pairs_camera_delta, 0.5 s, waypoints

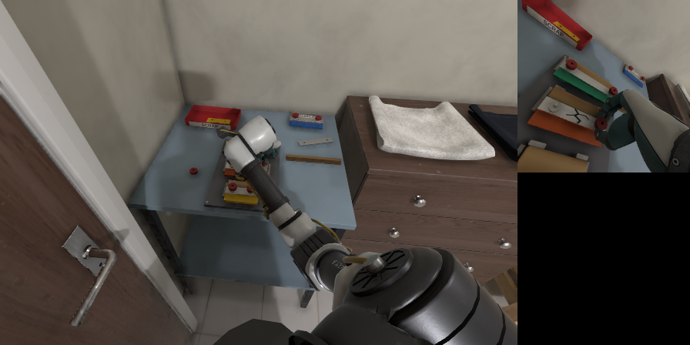R 8 -29 802, -1 70 71, 24 -69 68, 18, tips 15 29 124, 24 62 125, 6 62 125, -10 42 56, -22 42 51. Base. Head -39 44. Camera 611, 2 -70 -72

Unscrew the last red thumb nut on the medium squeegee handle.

position x=+1 y=-1 z=+0 rotation rx=+0.8 ry=-27.7 rz=-27.7 grip=-1 thumb thumb_x=+0 thumb_y=-1 thumb_z=+0 index index_x=+0 index_y=+1 index_z=+0 middle middle_x=+0 middle_y=+1 middle_z=+0 ring ring_x=+0 ring_y=+0 ring_z=+0 little little_x=+0 little_y=+0 little_z=+0 | base forward=+0 left=+0 turn_left=+0.0 | head pan=+0.1 tilt=+0.0
